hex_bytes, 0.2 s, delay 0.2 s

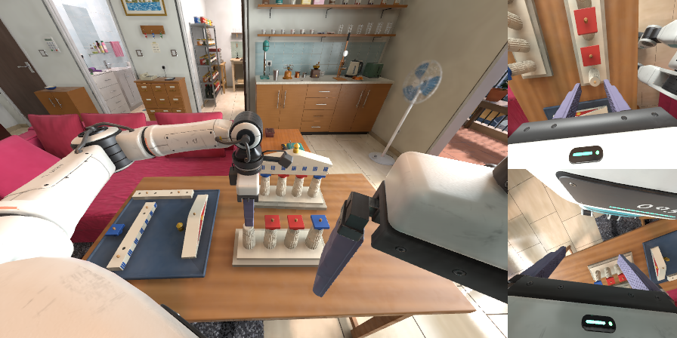R 138 220 41, 0 100 0, -87 0 49, 128. L -13 403 313, 0 100 0, 0 0 -100, 56. Base. Camera 593, 0 61 79, 100 0 0

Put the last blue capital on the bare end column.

8008008008008008000005A57C4897800800800903800800800
